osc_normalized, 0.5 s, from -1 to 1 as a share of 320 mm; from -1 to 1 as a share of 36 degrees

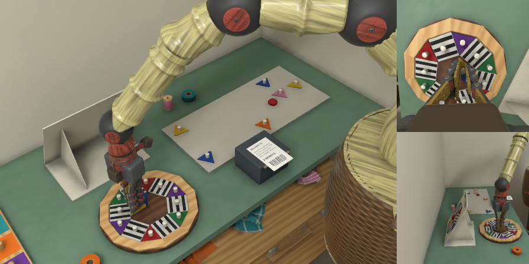R 625 324 57, 0 0 -100, 100 -4 0, 11. Camera -23 866 1066, 44 -58 -68, -82 -57 -5

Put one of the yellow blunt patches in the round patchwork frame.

[0.007, -0.001, -0.041, -0.002, 0.005, 0.000, 0.64]
